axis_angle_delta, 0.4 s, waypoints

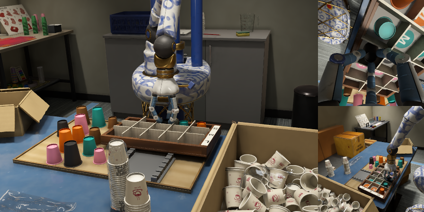R 407 65 67, 7 0 -100, 96 -27 7, 27, tips 0 -22 147, 19 10 147, -18 11 147. Base. Camera 1575 227 546, -93 -15 -34, -14 99 -4

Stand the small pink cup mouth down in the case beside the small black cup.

position: 0.0 0.0 0.2; gripper: 3.3; thumb: 0.0 -0.4 0.0; index: 0.4 0.3 0.0; middle: -0.5 0.2 0.0
base: 0.0 0.0 0.0
